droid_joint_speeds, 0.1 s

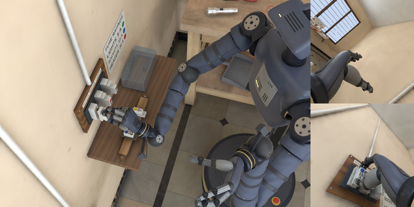R joints 53 5 -80 54 -71 -95 107, 707 -106 220, 84 -54 0, 0 0 100, 37, tips 15 20 124, 23 72 126, 6 72 125, -10 42 56, -22 42 51. L joints 50 24 5 139 -7 -90 95, 497 351 594, 98 -18 13, -15 -97 -21, 96, tips 15 12 123, 21 -106 124, 4 -106 125, -13 -107 122, -28 -104 102. Torso joints 771. Base. Camera 636 643 1480, -9 -51 -85, -97 23 -4

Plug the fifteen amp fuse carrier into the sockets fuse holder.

[-0.01, 0.03, -0.02, 0.05, 0.00, 0.05, 0.03, 0.76, 0.000, 0.000, 0.000, 0.000, 0.000, 0.000, 0.000, 0.000, 0.000, 0.000, 0.000, 0.000, 0.000, 0.000, 0.000, 0.00, 0.00, -0.01, 0.00, 0.00, 0.00, 0.00, 0.00, 0.000, 0.000, 0.000, 0.000, 0.000, 0.000, 0.000, 0.000, 0.000, 0.000, 0.000, 0.000, 0.000, 0.000, 0.000, 0.000, 0.000, 0.000, 0.00]
